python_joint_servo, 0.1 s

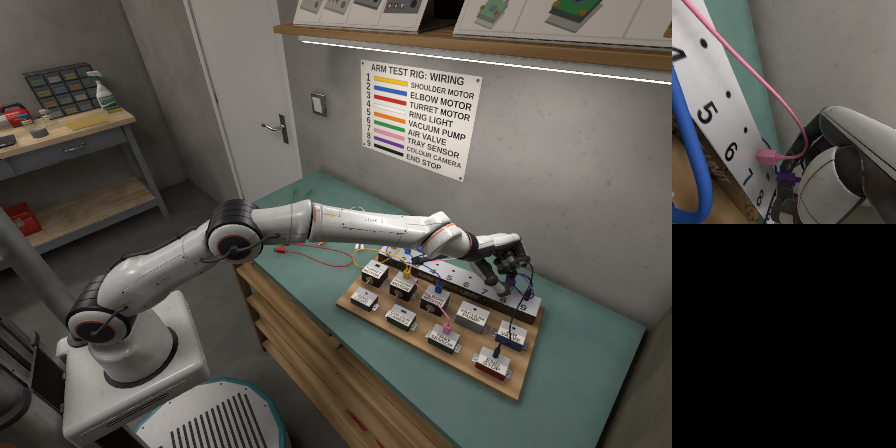R joints 24 57 50 -163 -20 116, 911 -395 72, 28 -63 -73, 93 36 4, 0, tips 21 52 155, 26 80 158, 9 64 88, -14 62 79, -32 59 72. Torso joints 479. Base. Camera 273 -674 731, 38 70 -60, 85 -52 -7
arm.servo_j([0.423, 0.990, 0.866, -2.847, -0.353, 2.025])
arm.gripper.move(0.000)
arm.move_thumb(0.021, 0.052, 0.155)
arm.move_index(0.026, 0.080, 0.158)
arm.move_middle(0.009, 0.064, 0.088)
arm.move_ring(-0.014, 0.062, 0.079)
arm.move_little(-0.032, 0.059, 0.072)
torso.move(0.479)
base.move(0.000, 0.000, 0.000)

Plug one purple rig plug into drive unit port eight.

arm.servo_j([0.423, 0.984, 0.882, -2.853, -0.324, 1.992])
arm.move_thumb(0.025, 0.063, 0.150)
arm.move_index(0.028, 0.068, 0.152)
arm.move_middle(0.009, 0.065, 0.089)
arm.move_little(-0.031, 0.059, 0.072)
